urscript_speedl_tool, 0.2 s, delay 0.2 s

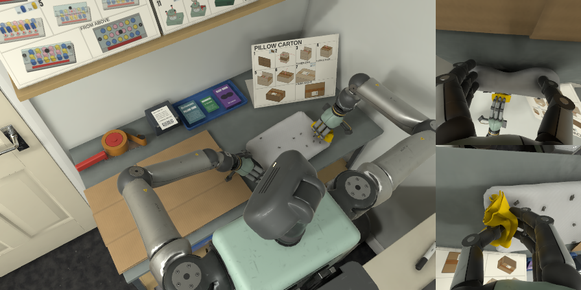R 446 1162 847, -18 98 5, -79 -11 -61, 10, tips 0 -11 142, 23 10 146, 0 17 147, -23 10 145. L 166 1218 714, 61 71 35, -50 0 87, 110, tips 0 64 145, 23 -63 146, 0 -63 147, -23 -63 147. Camera 1258, 0 83 56, 100 -1 0

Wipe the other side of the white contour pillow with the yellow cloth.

speedl(in_tool([0.005, -0.003, 0.016, 0.00, 0.00, 0.00]), a=5) # right
rq_move(255) # right
set_thumb([0.000, 0.000, 0.000]) # right
set_index([0.000, 0.000, 0.000]) # right
set_middle([0.000, 0.000, 0.000]) # right
set_ring([0.000, 0.000, 0.000]) # right
speedl(in_tool([0.000, 0.000, 0.000, 0.00, 0.00, 0.00]), a=5) # left
rq_move(34) # left
set_thumb([0.000, 0.000, 0.000]) # left
set_index([0.000, 0.000, 0.000]) # left
set_middle([0.000, 0.000, 0.000]) # left
set_ring([0.000, 0.000, 0.000]) # left
